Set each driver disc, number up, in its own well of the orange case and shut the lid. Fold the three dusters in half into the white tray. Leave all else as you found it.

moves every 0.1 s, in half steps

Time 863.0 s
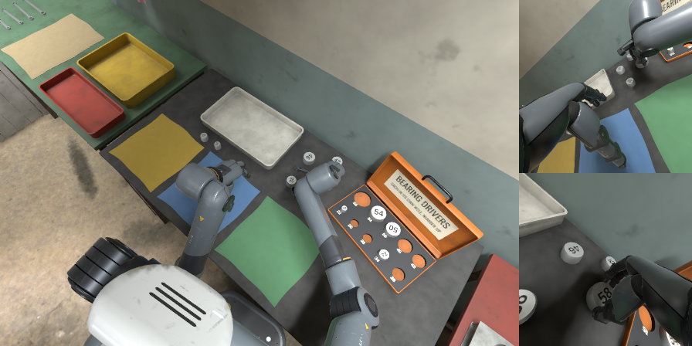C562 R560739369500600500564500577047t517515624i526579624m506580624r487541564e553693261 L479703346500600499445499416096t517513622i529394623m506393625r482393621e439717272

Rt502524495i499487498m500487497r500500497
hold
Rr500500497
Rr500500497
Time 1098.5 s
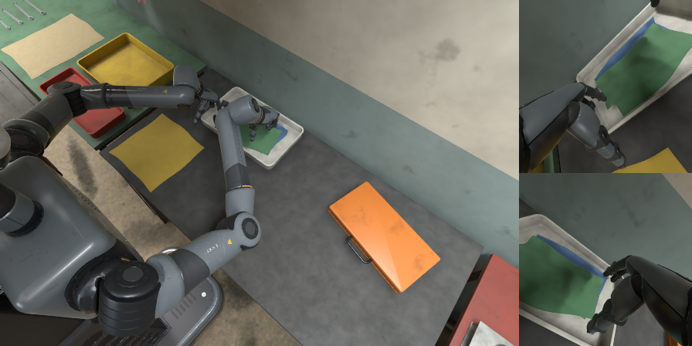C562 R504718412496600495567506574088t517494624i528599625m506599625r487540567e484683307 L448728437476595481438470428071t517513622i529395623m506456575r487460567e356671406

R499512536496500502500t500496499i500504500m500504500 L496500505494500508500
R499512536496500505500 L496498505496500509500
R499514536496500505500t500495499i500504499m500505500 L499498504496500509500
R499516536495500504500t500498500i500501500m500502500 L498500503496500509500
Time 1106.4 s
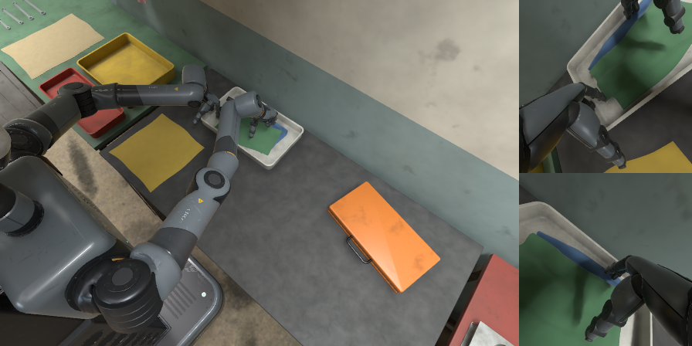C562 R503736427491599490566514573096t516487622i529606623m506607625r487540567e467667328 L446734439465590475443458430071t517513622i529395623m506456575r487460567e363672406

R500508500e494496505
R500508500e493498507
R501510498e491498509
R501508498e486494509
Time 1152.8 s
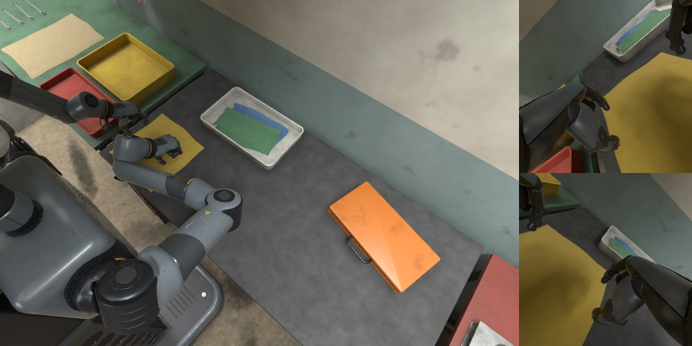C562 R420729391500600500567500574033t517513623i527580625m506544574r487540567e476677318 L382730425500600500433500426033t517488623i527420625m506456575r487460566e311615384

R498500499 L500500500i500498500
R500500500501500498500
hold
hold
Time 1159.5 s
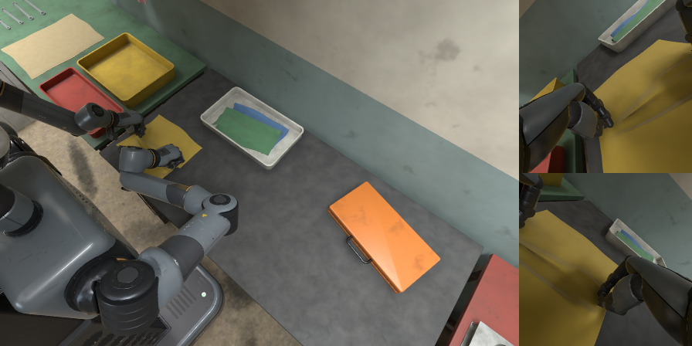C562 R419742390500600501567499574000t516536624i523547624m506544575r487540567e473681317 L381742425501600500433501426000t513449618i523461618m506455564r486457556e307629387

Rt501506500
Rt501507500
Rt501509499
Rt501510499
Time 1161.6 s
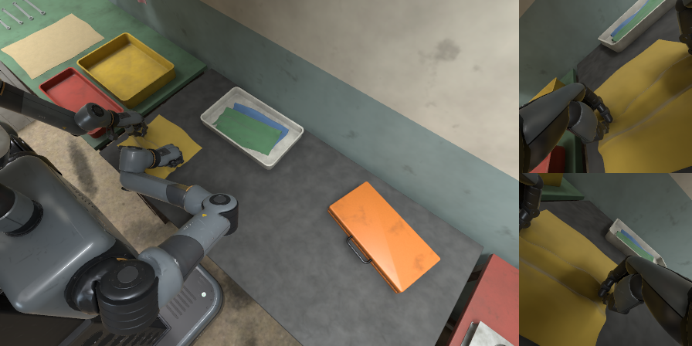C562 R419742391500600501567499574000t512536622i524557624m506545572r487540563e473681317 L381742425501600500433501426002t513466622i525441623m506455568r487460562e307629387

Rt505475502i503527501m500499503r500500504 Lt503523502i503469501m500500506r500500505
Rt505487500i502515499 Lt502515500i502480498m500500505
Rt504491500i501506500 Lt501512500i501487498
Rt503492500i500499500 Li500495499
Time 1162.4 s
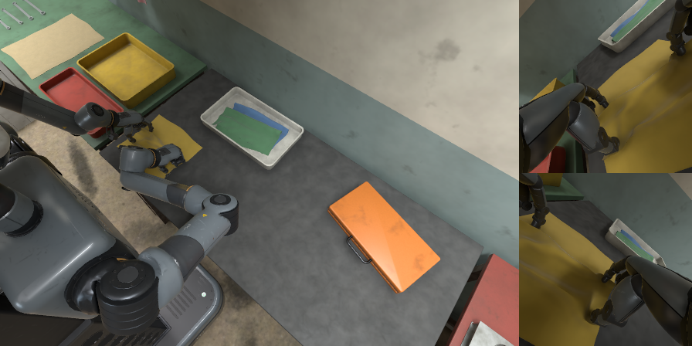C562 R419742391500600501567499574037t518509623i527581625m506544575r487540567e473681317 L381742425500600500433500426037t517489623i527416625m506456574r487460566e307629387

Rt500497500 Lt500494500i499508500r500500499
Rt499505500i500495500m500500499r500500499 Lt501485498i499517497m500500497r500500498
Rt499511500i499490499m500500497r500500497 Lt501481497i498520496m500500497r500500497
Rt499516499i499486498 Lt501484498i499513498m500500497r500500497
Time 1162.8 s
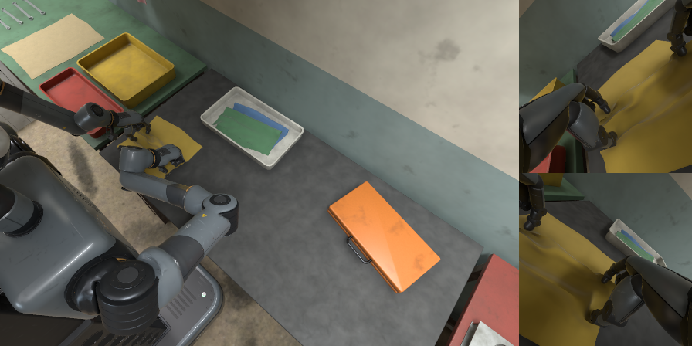C562 R419742390500600501567499574034t518510623i526577625m506544574r487540566e473681317 L381742425500600500433500426015t517476622i525433623m506456572r487460564e307629387

Ri499490499m500500497r500500497 Lt500493499m500500497r500500497
Rt500498500i501508501m500500502r500500502 Lt500500501i500499502m500500497r500500497
Rt499490501i501513502m500500503 Li500498501m500500497r500500497
Rt499487501 Lt499502502i500497502m500500497
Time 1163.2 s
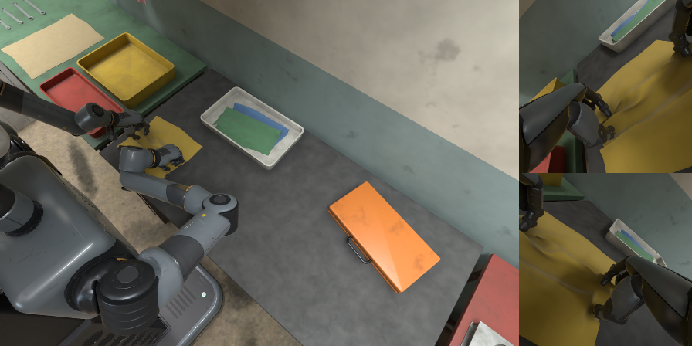C562 R419742391500600501567499574026t517518623i526577625m506544574r487540566e473681317 L381742425501600500433501426007t517470622i525438623m506456569r487460561e307629387

Rt499489501 Li500498501r500499499
Rt499491500i500501500 Lm500499500
Rt500493500 Lt500501500m500500502r500499502
Lm500500503
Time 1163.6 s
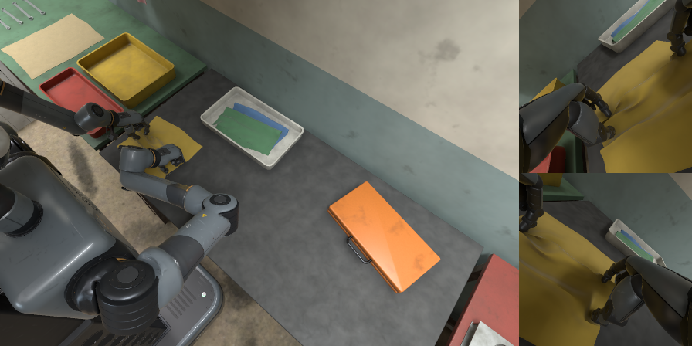C562 R419742391500600501567499574036t516510624i527581625m506544575r487540566e473681317 L381742425501600500433501426007t517470623i525437623m506456568r487459560e307629387

Li500498501m500500503r500500503
R498500499 L500500500m500500503
R498498499t500497500 L500498500r500501502
R500492500 L500492500m500500502r500501502
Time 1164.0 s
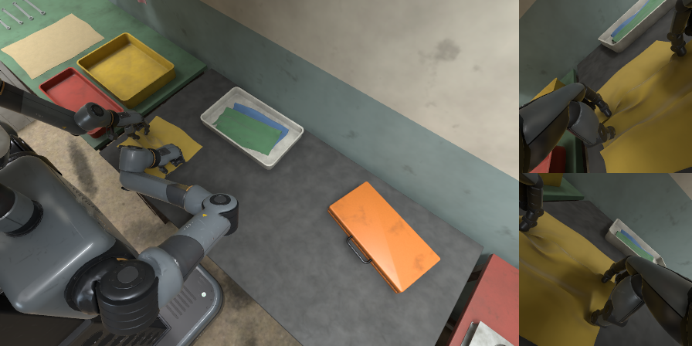C562 R419742391500600501567499574039t517507624i527581625m506544575r487540566e473681317 L381742425501600500433501426008t517471623i525437624m506456571r487459563e307629387

R500482500t500500499 L500486500t499504501i500495501m500500504r500501504
R500474500t500503500 L501478498t500510501i501491501
R496468502498500499500t500504500 L499470494t499515501i501486501
R493466503 L497468493t500514500i501487500
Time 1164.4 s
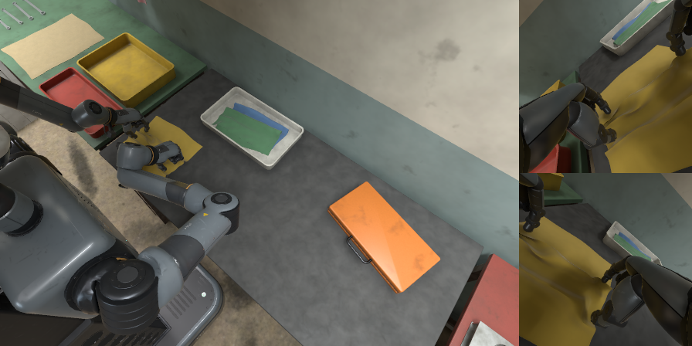C562 R419737391501600501567499574037t517509623i527581625m506544575r487540566e474680317 L381737425501600501433501426021t517479624i526428625m506456575r487460567e308623386

R490470503499500502500t500502500 L497474493
R490480503 L497482493
R493488503t500501500 L498488496
R496494502 L498492499
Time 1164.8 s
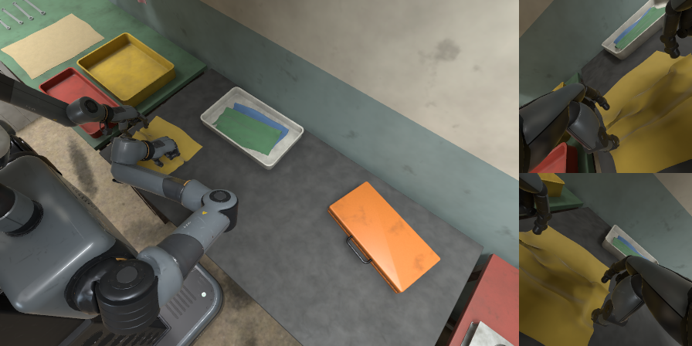C562 R417732391500600500567500574035t517511624i527581625m506544575r487540566e473679319 L381733424501600501433501426034t517488624i527419625m506456575r487460567e310617385

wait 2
R501500498
hold
Lt500501500i500498500
R500500500 Lt500511500i501486498m500497509r500500504
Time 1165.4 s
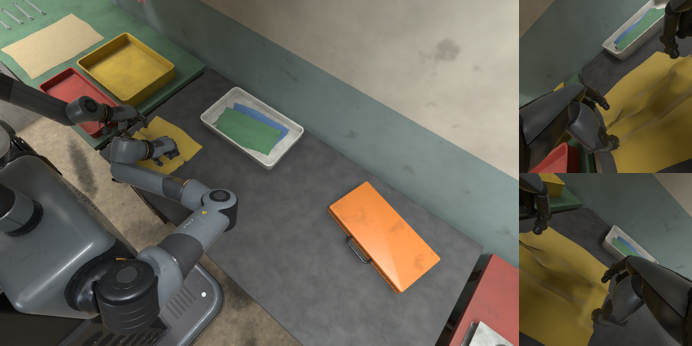C562 R417731392500600500567500574035t517511624i527581625m506544575r487540566e473679319 L380733424501600500433501426034t517488624i527419625m506456575r487460567e310617385

Lt500527497i503470493m500476532r500493525
Lt500538490i504460486m500438538r497457547
Lt501537485i504464483m500424524r493419536
Lt500525485m500433502r493417512
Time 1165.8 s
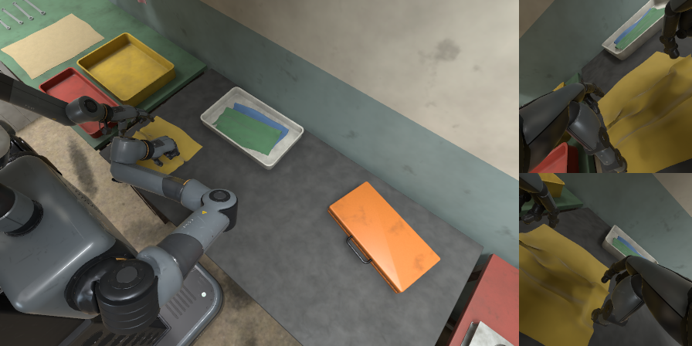C562 R417732392500600500567500574035t517511624i527581625m506544575r487540566e473679319 L380733424501600500433501426096t517524616i531380613m506405616r485425614e310617385

Lr495445491
Lm500486494
Lr499493496
Lt500501499
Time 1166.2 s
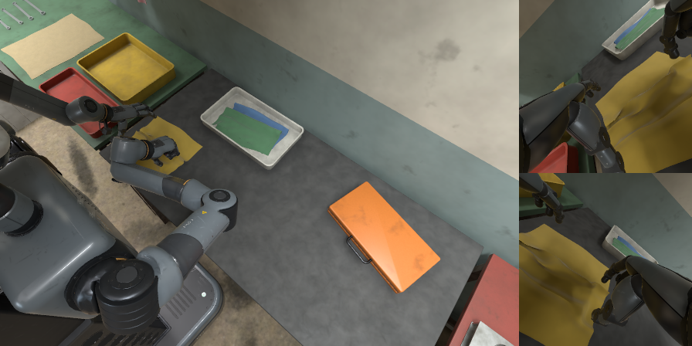C562 R417732392500600500567500574035t517511624i527581625m506544575r487540566e473679319 L380733424501600500433501426096t517536607i532370607m506369608r480370604e310617385

Rt500499500i500502499 Lr500499499
Rt500489501i501514498m500503510r500500505
Rt500474498i503530493m500524533r500507526
Rt500459487i504539486m500562538r497543547
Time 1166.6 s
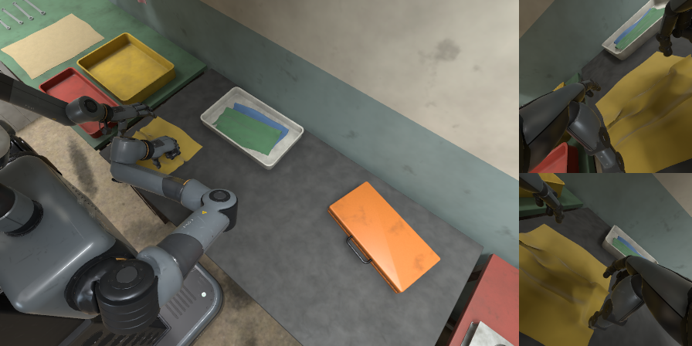C562 R417732392500600500567500574065t517495624i529601622m506553597r487541582e473679319 L380733424501600500433501426096t517537606i532370607m506369607r480370604e310617385

Rt501466485i504535483m500576524r493580536
Rt500476486m500567501r493583512
Rt500489491i501510493
hold
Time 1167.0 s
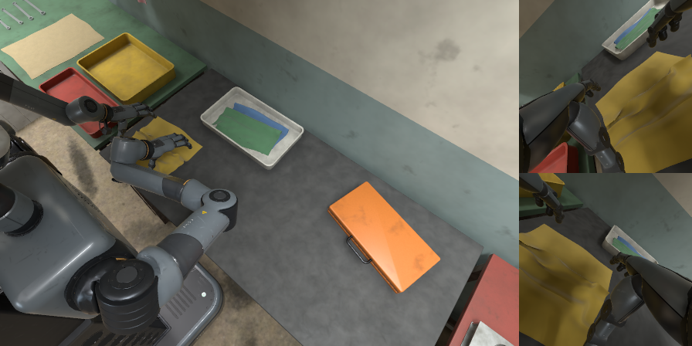C562 R417732392500600500567500574096t517466609i532629607m506629609r480627607e473679319 L380733424501600500433501426096t517537606i532370607m506369607r480370604e310617385

Rt500496495r499506496
Rt500498498i500501500
Rt500500499i500500501m500499501r500501500 Lt500499501i500501501m500501501r500501501
Ri500499501r500499500 Lt500498502r500501502
R500502500t500501501r500499501 L501502498t501500500m500500501
R498504499t500501501i500498501r500496503 L501504498499500502500t500496502i499505504m500504504r501505504
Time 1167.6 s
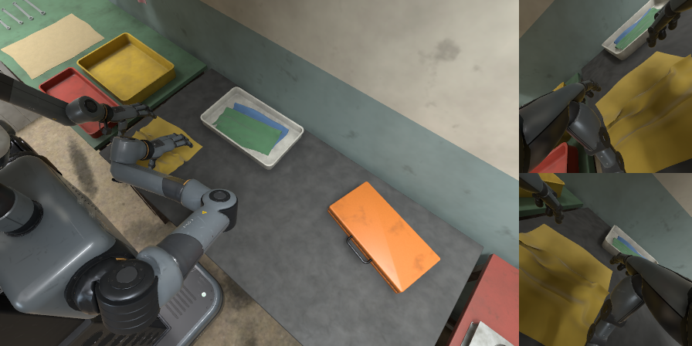C562 R417732392500600500567500574096t517465607i532629607m506630609r480629605e473679319 L381733424501600500433501426096t517536608i532371607m506370608r480370605e310617385

R498506499t500506504i500496503m500498501r501494505 L500504497t500495503i499506505m500506505r501507505
R498508499t500503502i500497503m500497503r500497502 L500506497t500492508i499511509m500511509r501511509
R497510498t500504505i499495504m500495505r501495504 L501508498t500488508i499511508m500512509r501511509
R497510498t500508506i499491507m500490508r501491507e498496503 L501510498t500487507i499512508m500512508r501511508
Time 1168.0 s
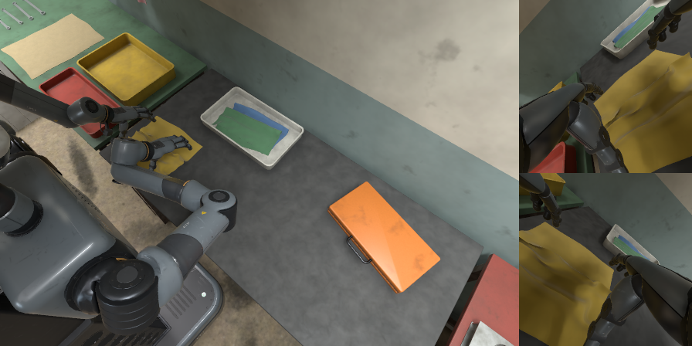C562 R416734391500600500567500574096t517469611i531625610m506627611r480625609e472680319 L381734423500600500433500426096t517528614i531381616m506380617r481380614e310618385

R498510499t500512508i499489509m500488509r501489508 L500510497t500490505i499512508m500513508r501513507
R498512499t500511506i499489508m500488508r501489508 L500510497i499511506m500512505r501512505
R498512499i499495504m500495504r500496503 L501510498i499505503m500505503r501505503
R498512499t500504502i499494503m500495503r500496503 L501510498t500498501i499505502m500505501r500503501
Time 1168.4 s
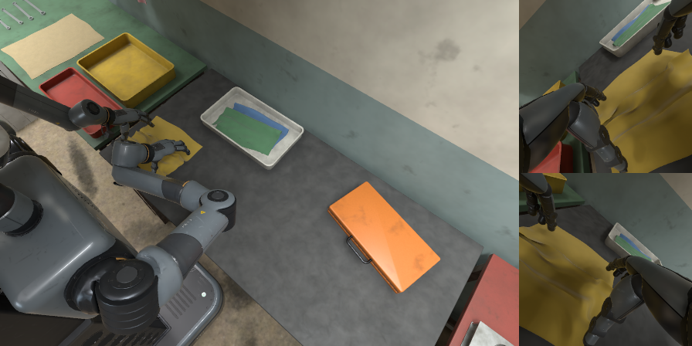C562 R416736391500600500567500574096t517481619i530613619m506614621r481613618e472680319 L381736423500600500433500426096t517518620i529394623m506394624r482394621e309621386

R498512499t500502501 L501510498t500496502r500502500
R500512500t499496498i500494502m500496501 L501510498t500495502
R500510500t500491495i500499500m500499500 L500510500i500499499
R500510500t500497498 L500510500t500489503i500504501m500503500
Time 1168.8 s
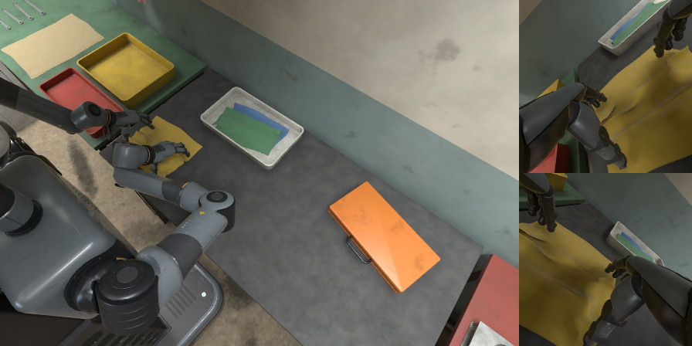C562 R416739391500600500567500574096t517479618i529608621m506611622r482611619e471681318 L381739423500600500433500426096t517513622i529396624m506396625r482396621e308624386

R500512500t500501500i500502500 L501510498t500498501i500500501m500501500
R500512500t500503501 L501508498t500497501i500501501m500502500r500503500
R501508498t500503501 L501506498t500502500i500499500m500498500r500500501
R501506498t500503501i500498500 L501504498r500499500
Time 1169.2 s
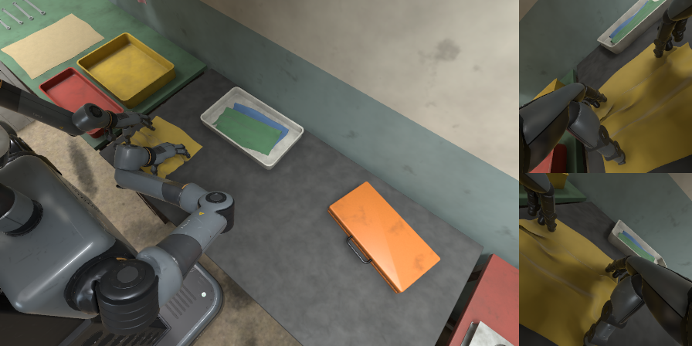C562 R416741391500600500567500574096t517480618i530611621m506611622r482611619e471681318 L381741422500600500433500426096t517509623i529397624m506397625r482398621e308626387

R500504500501500498500t500512504i500493502m500497501 L500502500
Rt500502502i500500499m500500501
Rt500505501i500498501m500499500 L500500500
Rt500495498i500504499m500502500
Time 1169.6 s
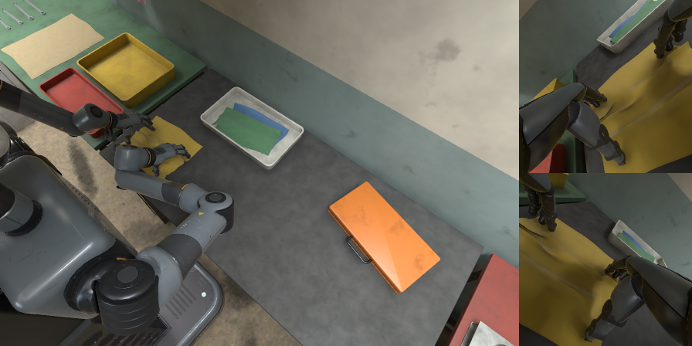C562 R416741391501600501567499574096t517486621i529608622m506610623r482611619e470681318 L381741423500600500433500426096t517510623i529397624m506396625r482396621e307627387

Rt500497499m500501500
hold
R501502498 L500502500
R501504498 L500504500
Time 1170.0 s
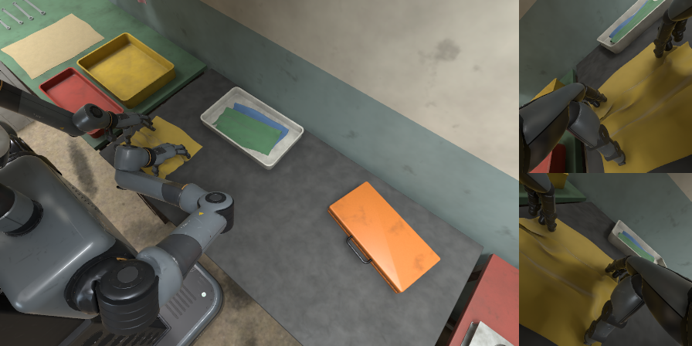C562 R416742391501600501567499574096t517483620i529610621m506611623r482611619e470682318 L381741423500600500433500426096t517510623i529397624m506396625r482396621e307627387

R500506500 L500506500
R500508500 L500506500
R500506500 L500506500
R500504500 L500504500
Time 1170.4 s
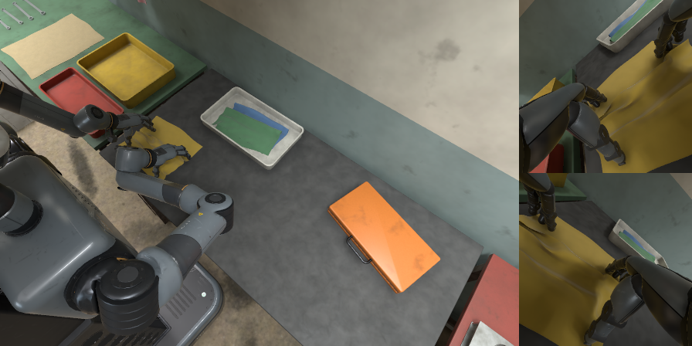C562 R416743391501600501567499574096t517483620i529610621m506611623r482611619e470682318 L381742423500600500433500426096t517510623i529397624m506396624r482396621e307628387

R500504500 L498504499t500503499
Lt500499501i500503501m500502501r500505500
Rt500499499i500501499m500501499r500501499 L500502500t500499500i500502500m500501500r500504500
R500504500 L500498500t500499500i500499500m500499500r500500501
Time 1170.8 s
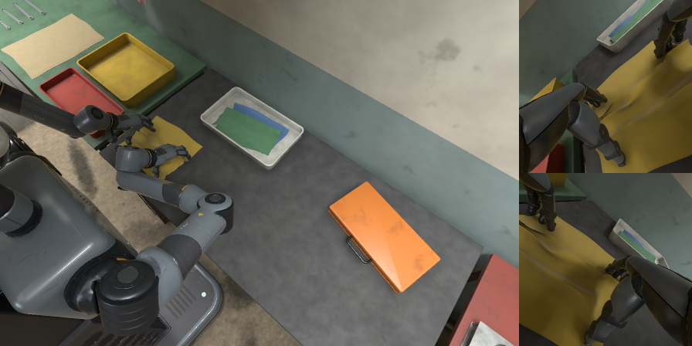C562 R416743391500600500567500574096t517483620i530610621m506611622r482611619e470682318 L381742423500600501433501426096t517510623i529399625m506396625r483399621e307629387

Rt500499498 L498500499t500502499i500496498m500497500r500495500
L500502500t500503499i501494498r499494500
Ri500501500 L500502500
Rt500499500 L500504500m500497500
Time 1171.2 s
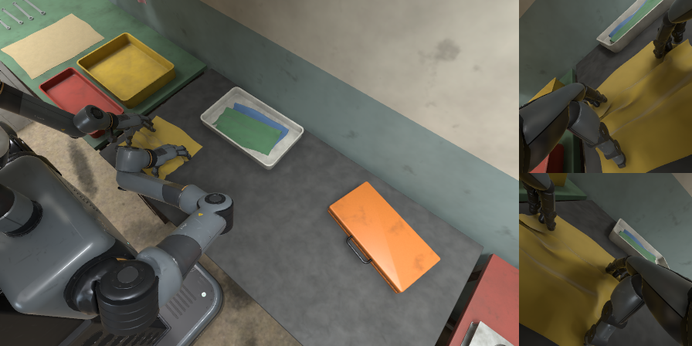C562 R416743391500600500567499574096t517482618i530611620m506612622r482612618e470682318 L381742422500600500433500426096t517512622i529397625m506395625r482393621e307629387

R500502500t500503502i500498501m500498501r501495503
Rt500510504i500493502m500496501 L500502500
R500504500t500500501i500500499m500501500r500501499 Lm500496500
Rt500503501i500498501m500499500r500499501
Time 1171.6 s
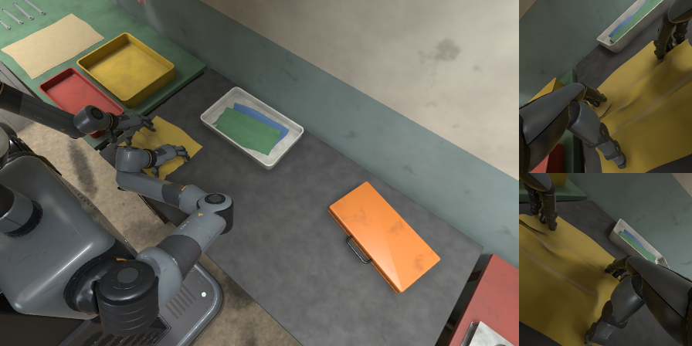C562 R416743391500600500567500574096t516483619i529607622m506610622r482608621e470682318 L381742422500600501433501426096t517513622i529396624m506394625r482393621e307629387

R502504501t500507502i500497501m500498500r500497501
Rt501499500i500502500m500501500r500499500
Rr500504498 Lm500496499
R503502502t501497499
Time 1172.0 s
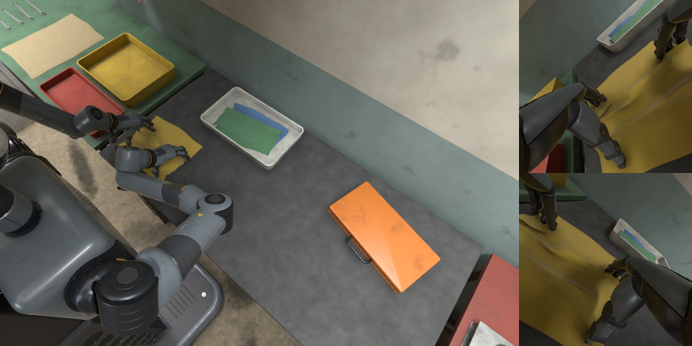C562 R416743391500600500567500574096t517483620i529609621m506611622r482608620e470682318 L381742422500600500433500426096t517513622i529396624m506393625r482393621e307629387

Ri500502499
Rt501498499r500501499 L499504502m500498500
R500502500
R500504500 L500502500
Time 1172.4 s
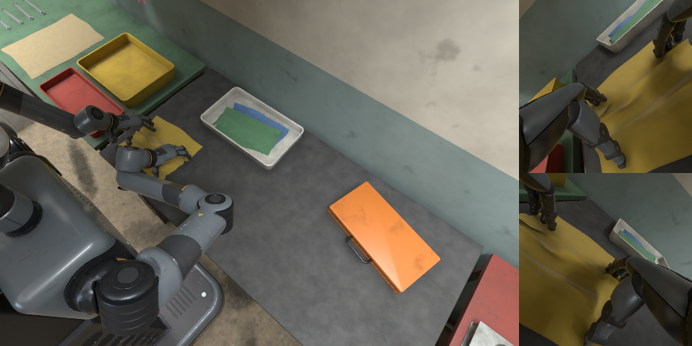C562 R416743391500600500567500574096t517481619i530611621m506612622r482612618e470682318 L381743422500600501433501426096t517513622i529396624m506392624r482393621e307629387

hold
R500502500 Lm500499500
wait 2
R500504500
Lm500499500
hold
R500502500t500500499
Rt500501500 L497504500m500500501
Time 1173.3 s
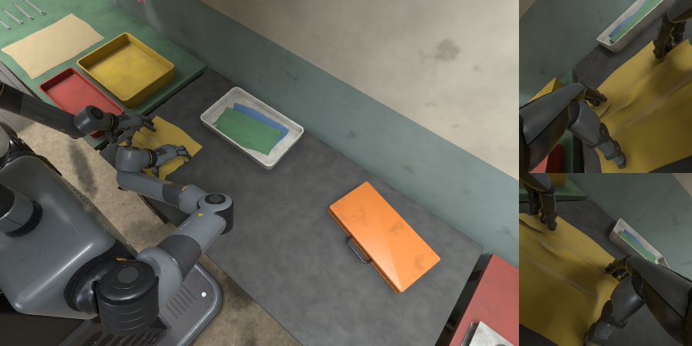C562 R416743391500600500567500574096t517481619i530611620m506612622r481612618e470682318 L381742422500600501433501426096t517513622i529396624m506392624r482393621e307629387

Rt500501500
Rt500500501
R500504500
L500504500
